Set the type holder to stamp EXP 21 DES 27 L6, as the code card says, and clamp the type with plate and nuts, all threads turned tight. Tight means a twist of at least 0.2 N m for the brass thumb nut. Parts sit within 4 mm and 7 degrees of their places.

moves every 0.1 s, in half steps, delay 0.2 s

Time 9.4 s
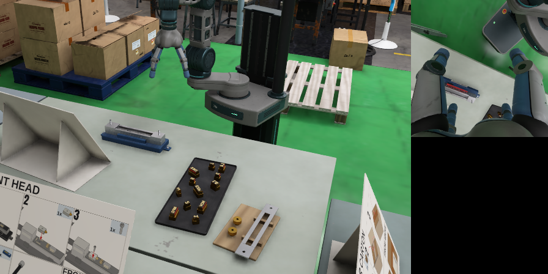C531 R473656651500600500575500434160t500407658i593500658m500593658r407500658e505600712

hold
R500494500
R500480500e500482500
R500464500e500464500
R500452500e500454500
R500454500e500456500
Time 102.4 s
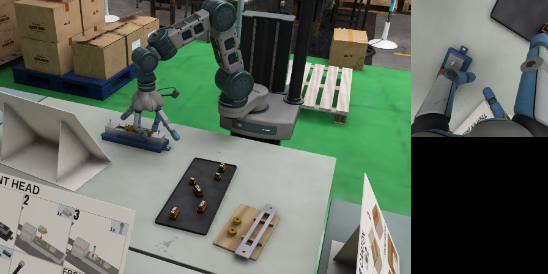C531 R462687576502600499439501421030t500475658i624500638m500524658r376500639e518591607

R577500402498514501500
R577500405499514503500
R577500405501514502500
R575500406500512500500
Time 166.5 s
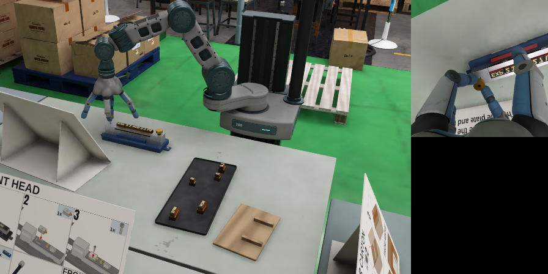C531 R419692615500600500506500400018t500481656i597500656m500518657r402500656e485599626

R502510499500504500500
R500504500500520500500
R502502499500540500500
R502502499500564500500
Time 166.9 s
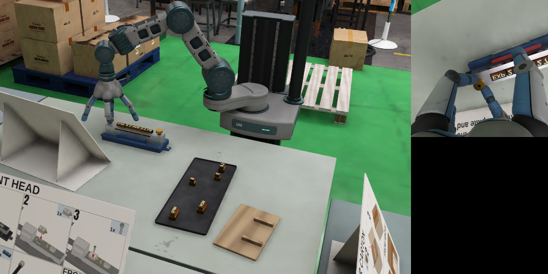C531 R419695615500600500505500400018t500481656i597500656m500518657r402500656e484600626

R502502499500582500500
R502502499500590500500
R500502500500592500500
R500502500500592500500
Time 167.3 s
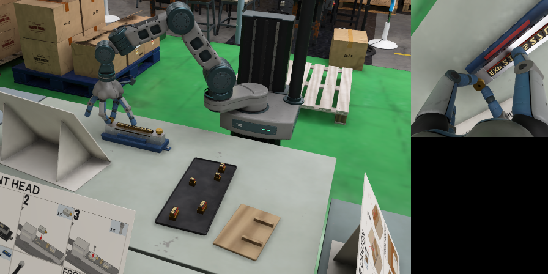C531 R419695615500600500461500408018t500481656i597500656m500518657r402500656e484600624

R502502499500584500500
R502502499500552500500
R502502499500518500500
hold
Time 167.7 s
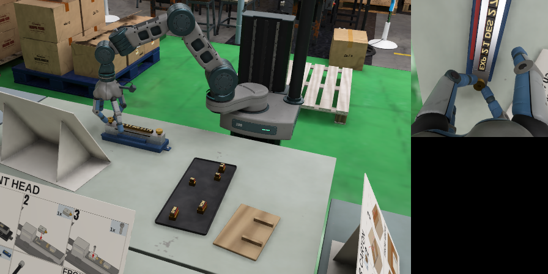C531 R419695615499600500412499453018t500481656i597500656m500518657r402500656e485601622

hold
Rt500509496m500482491r501500500
Rt500489505i499500500m500503502r502500500
Rt500460509i498500501m500534508r503500501
Rt500442505i497500501m500562504r503500501
Rt500448499m500568498
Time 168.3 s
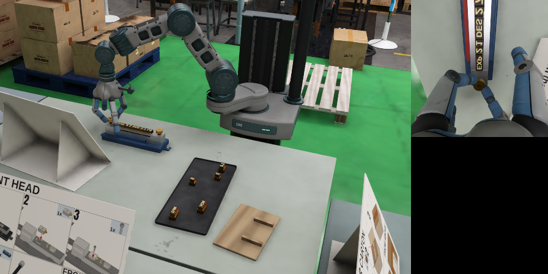C531 R419695615499600500408499460020t500480657i597500656m500519657r403500656e485601622

R498498501500500500500t500470495
Rt500479494
hold
Rm500503498
